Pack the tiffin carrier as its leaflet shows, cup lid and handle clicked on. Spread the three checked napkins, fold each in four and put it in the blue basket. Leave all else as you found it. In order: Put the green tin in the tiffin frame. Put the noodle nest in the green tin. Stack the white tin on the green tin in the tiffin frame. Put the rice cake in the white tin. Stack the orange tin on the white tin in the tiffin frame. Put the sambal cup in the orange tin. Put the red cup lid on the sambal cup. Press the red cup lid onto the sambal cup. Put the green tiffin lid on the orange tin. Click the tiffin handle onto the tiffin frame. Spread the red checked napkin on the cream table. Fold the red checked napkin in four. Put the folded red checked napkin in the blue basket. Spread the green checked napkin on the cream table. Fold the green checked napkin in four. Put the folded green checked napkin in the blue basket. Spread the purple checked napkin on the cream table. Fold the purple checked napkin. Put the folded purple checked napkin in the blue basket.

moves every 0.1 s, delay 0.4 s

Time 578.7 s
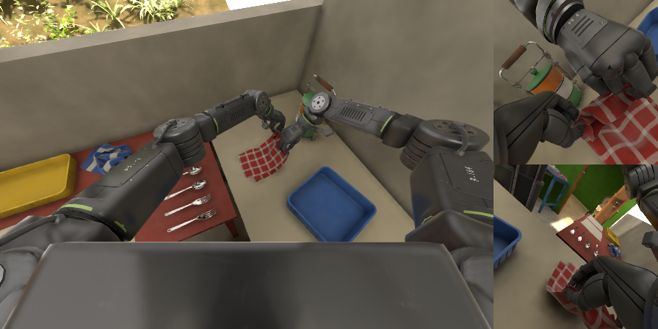C560 R535637348499600499407499463002t514534603i519549604m505548605r492536547l482535543e591568299 L526637372501600500407501463000t513465602i520452604m505453604r492464547l482465543e457577310 E500560

R484509491500499500500 L482509490
R483510491 L481509490499499500500
R482510490 L481509490e479503500
R482509490 L481508489e478503500
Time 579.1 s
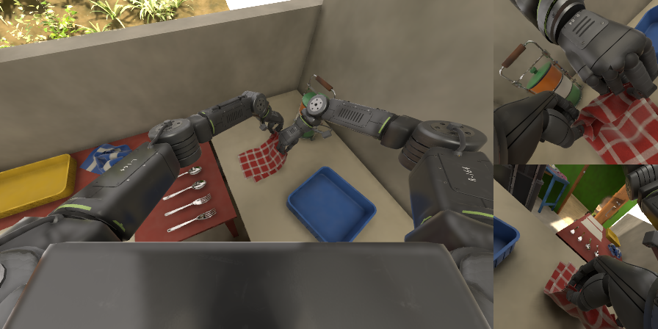C560 R533639346499600499407499463002t514534603i519549604m505548605r492536547l482535543e590569299 L523639371501600500407501462000t513465602i520452604m505453604r492464547l482465543e452578310 E500560

R482508490 L481508489
R482508490 L481508489
R481508490 L481508490500499500500
R482508490501499500500e491503504 L481509490
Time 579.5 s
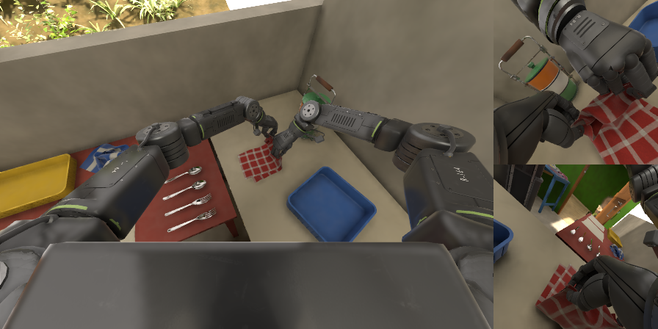C560 R527642344499600499407499462002t514534603i519549604m505548605r492536547l482535543e588571300 L517642368500600500408500461000t513465602i520452604m505453604r492464547l482465543e444580310 E500560

R482508490e490503505 L481509490
R482509491 L481509490500499500500
R482510491500499501500 L481509490
R483511491 L482510490
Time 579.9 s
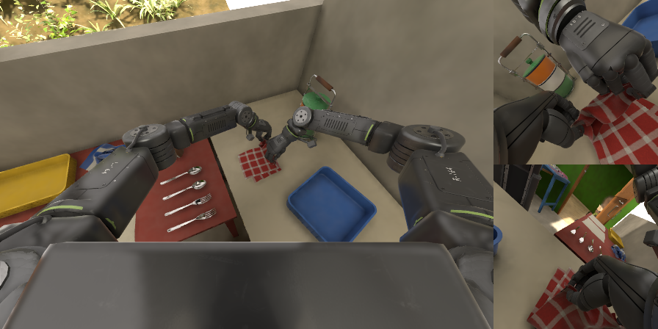C560 R521645341500600499407499462002t514534603i519549604m505548605r492536547l482535543e586573301 L511645365500600500408500461000t513465602i520452604m505453604r492464547l482465543e436582309 E500560

R484512492500499500500 L483512491
R485513492 L485513492
R486514492 L485514492
R486514492 L486515492
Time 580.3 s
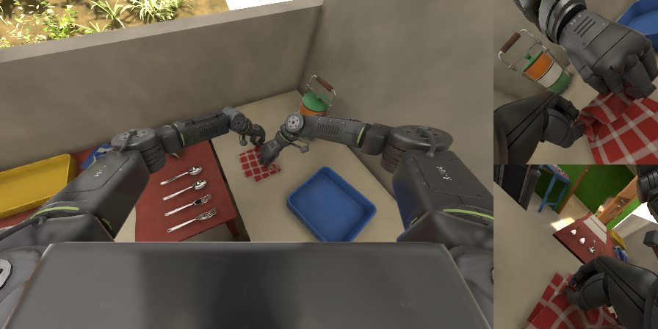C560 R516649338499600500408499461002t514534603i519549604m505548605r492536547l482535543e583575302 L505649362500600500408500460000t513465602i520452604m505453604r492464547l482465543e430583307 E500560

R488516493 L487516493
R490517494 L489517494
R492518496 L492519495
R494518497 L494519496
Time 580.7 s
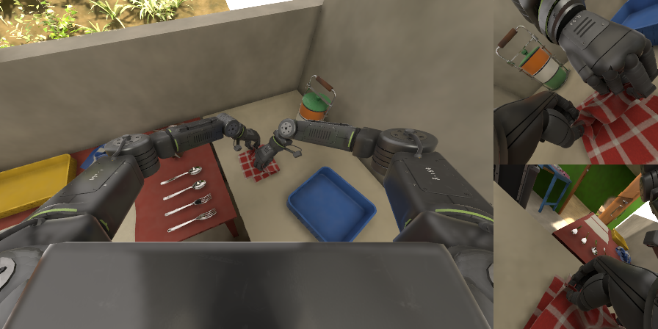C560 R511654336499600499408499461002t514534603i519549604m505548605r492536547l482535543e580578302 L500654360500600500408500460000t513465602i520452604m505453604r492464547l482465543e426586305 E500560

R497516498 L497516497
R500513498 L499513498
hold
R500503499e497500502
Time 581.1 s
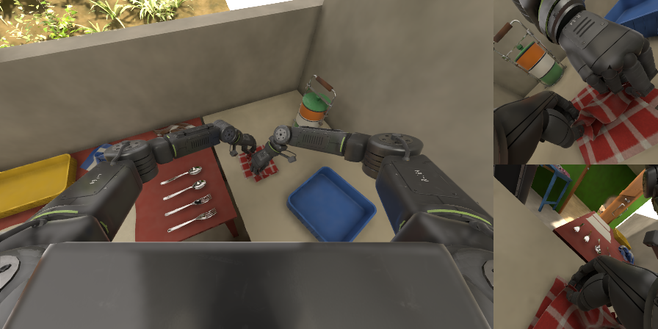C560 R508660335499600499408499460002t514534603i519549604m505548605r492536547l482535543e577582302 L497660359500600500408500460000t513465602i520452604m505453604r492464547l482465543e425589303 E500560

hold
hold
hold
hold
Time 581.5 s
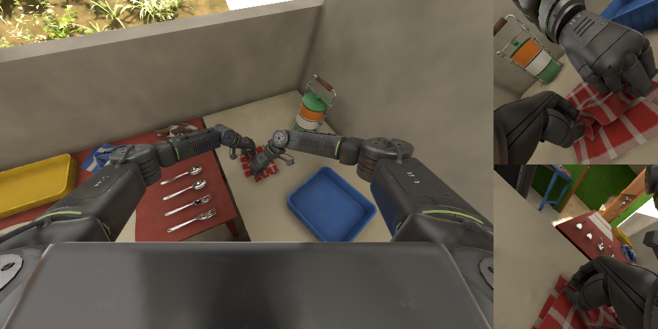C560 R508663334499600500408499461002t514534603i519549604m505548605r492536547l482535543e575584302 L497663359501600500408500460000t513465602i520452604m505453604r492464547l482465543e426591302 E500560

hold
hold
R501499499
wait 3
R500500499
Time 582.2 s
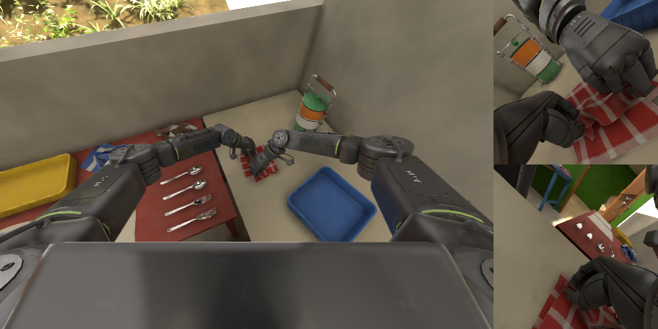C560 R508663335499600500408499461002t514534603i519549604m505548605r492536547l482535543e575583302 L497663359500600500408500460000t513465602i520452604m505453604r492464547l482465543e426591302 E500560

R500503499 L500501499
R500506499 L500502499
R500506499
R500505499 L500500498
hold
L500499498
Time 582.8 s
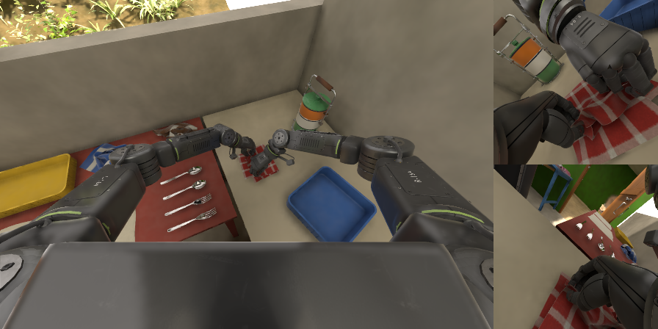C560 R508664335499600500408499461002t514534603i519549604m505548605r492536547l482535543e575584302 L497663359500600500408500460000t513465602i520452604m505453604r492464547l482465543e426591302 E500560

R500501499 L499500499
L499501499
hold
L500500499
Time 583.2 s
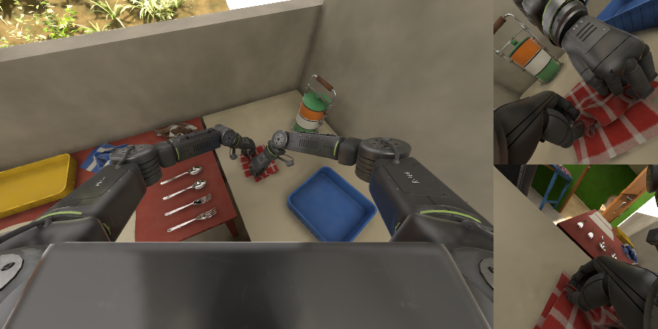C560 R508665335499600500408499461002t514534603i519549604m505548604r492536547l482535543e574584302 L497663359500600500408500460000t513465602i520452604m505453604r492464547l482465543e426591302 E500560

hold
hold
R499501498l500501500 L499500499t501492498
R498501498t500506498i500497499m500497499r500500501l500500501 L498500498t500496499i499503499m500502499r500500501l500501501
